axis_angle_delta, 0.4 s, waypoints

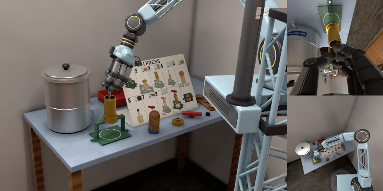R 419 553 241, -30 43 -85, -92 -36 15, 5, tips 0 -10 175, 30 -1 173, 0 18 179, -30 -1 173. Camera -955 686 768, 90 -18 -38, -19 -98 3

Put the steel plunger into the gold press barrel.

position: 0.0 -0.1 -0.7; rotation: -0.70 -0.46 -0.54 0.1; gripper: 0.0; thumb: 0.0 1.3 -0.6; index: 0.0 0.0 0.0; middle: 0.0 -2.4 -1.1; ring: 0.0 0.0 0.0
